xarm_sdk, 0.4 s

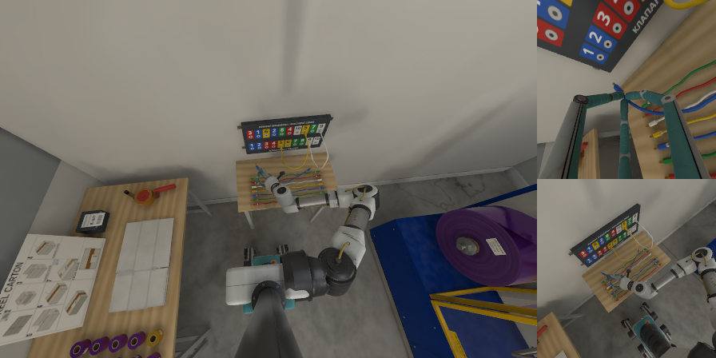R 585 -8 149, 77 36 -53, -50 -18 -85, 4, tips 0 -12 201, 6 0 196, -7 -1 196. Base. Camera 44 -14 1137, 44 -4 -90, -9 -100 0
arm.set_servo_cartesian([585.1, -7.8, 148.9, -121.9, 2.3, -66.4])
arm.set_gripper_position(21)
arm.move_thumb(0.0, -12.4, 200.7)
arm.move_index(6.4, -0.1, 195.9)
arm.move_middle(-6.7, -1.1, 195.9)
base.move(0.0, 0.0, 0.0)

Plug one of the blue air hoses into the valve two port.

arm.set_servo_cartesian([617.4, -16.4, 171.9, -127.5, 0.0, -83.7])
arm.set_gripper_position(47)
arm.move_thumb(0.0, -7.6, 199.2)
arm.move_index(-11.0, -6.4, 188.2)
arm.move_middle(10.5, -6.4, 188.2)
base.move(0.1, -0.1, 0.0)
